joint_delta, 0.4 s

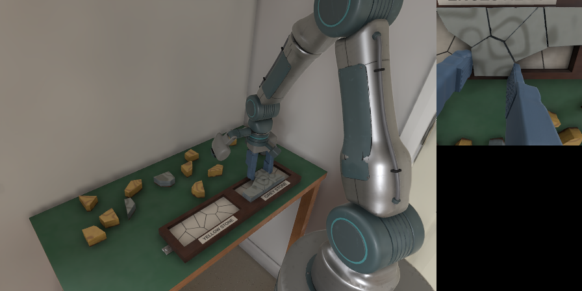R joints 34 22 127 0 31 -1, 379 -236 34, 0 0 -100, 54 84 0, 49. Torso joints 74. Base. Camera 98 477 643, 42 -72 -55, -84 -53 5

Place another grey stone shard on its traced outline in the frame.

R500502499500500500515 B500500500
